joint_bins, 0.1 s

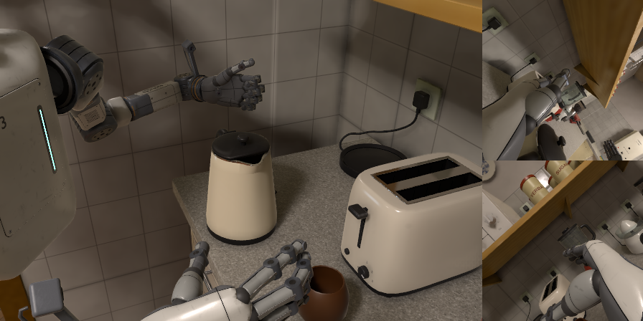R joints 19 65 -41 123 -125 -13 -98, 425 -66 1215, 12 99 1, 95 -12 28, 96, tips 15 -12 123, 21 106 124, 4 106 125, -13 107 122, -28 104 102. L joints -31 36 64 77 144 -88 6, 254 448 1187, 36 -92 17, -92 -37 -8, 0, tips 64 -96 79, 23 -81 105, 5 -84 111, -14 -79 105, -31 -69 91. Torso joints 708. Camera 525 -431 1548, -24 83 -50, 96 27 -1

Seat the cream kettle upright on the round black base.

128 128 128 128 128 128 128 255 128 128 128 128 128 128 128 128 128 128 128 128 128 128 128 138 141 118 104 129 111 122 0 128 128 128 128 128 128 128 128 128 128 128 128 128 128 128 128
